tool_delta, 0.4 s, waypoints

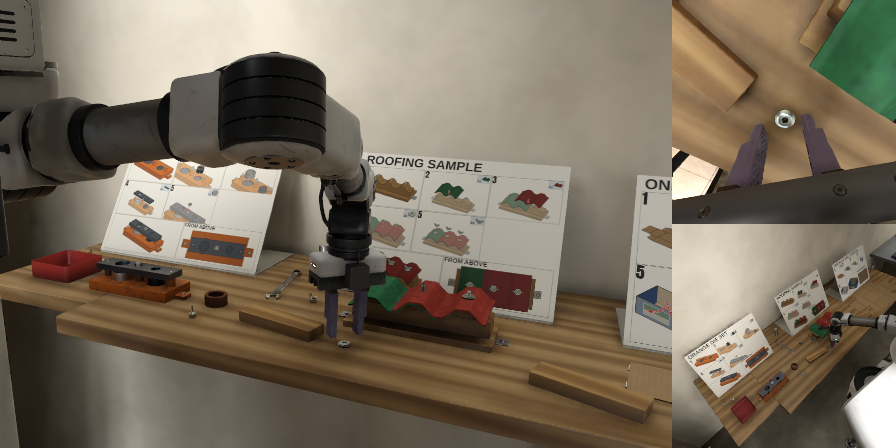R 25 365 863, -1 100 -1, 92 1 39, 34. Base. Camera 396, 1 22 97, 100 -3 0

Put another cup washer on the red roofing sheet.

R499501524 B500500500
